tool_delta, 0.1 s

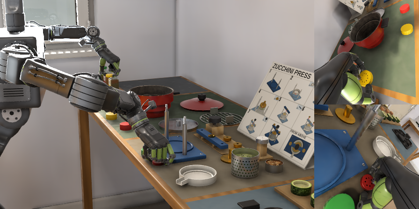R -1 615 1494, 1 100 1, 80 0 -60, 29, tips 16 16 107, 16 78 107, 7 43 74, -10 40 66, -21 39 60. L -225 488 2254, 0 100 0, -86 0 51, 20, tips 17 -22 106, 17 -72 107, 6 -43 68, -10 -41 60, -22 -40 55. Base. Camera 611, 0 27 96, 100 1 0

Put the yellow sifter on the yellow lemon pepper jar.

R499501502500500500487t501512500i501488501r500500500l500500500 L500500500500500500497t500498500i501503499m500500500r500500500l500500500 B500500500
